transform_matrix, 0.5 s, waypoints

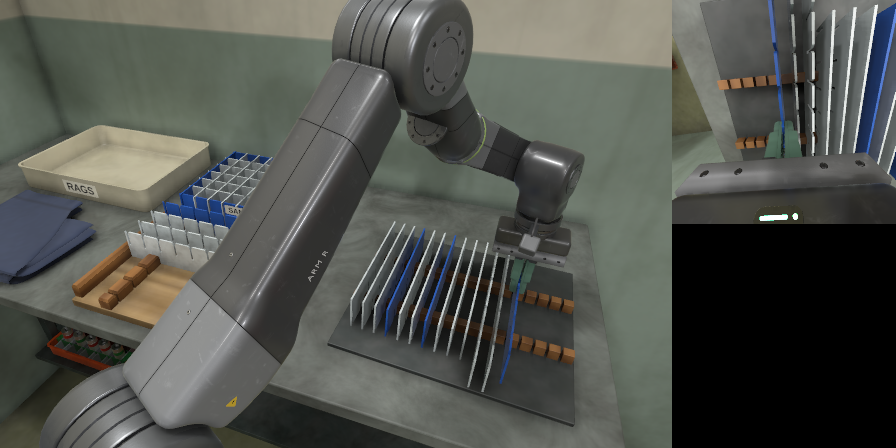R 597 -331 92, 0 0 -100, 5 100 0, 2. Base. Camera -76 -238 630, 78 29 -56, 35 -94 0
matrix: -0.999 0.052 0.000 0.597 0.052 0.999 -0.005 -0.331 0.000 -0.005 -1.000 0.092; gripper: 0.002
base: 0.000 0.000 0.000

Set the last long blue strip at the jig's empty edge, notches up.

matrix: -1.000 -0.024 0.002 0.574 -0.024 1.000 -0.005 -0.269 -0.002 -0.005 -1.000 0.159; gripper: 0.000
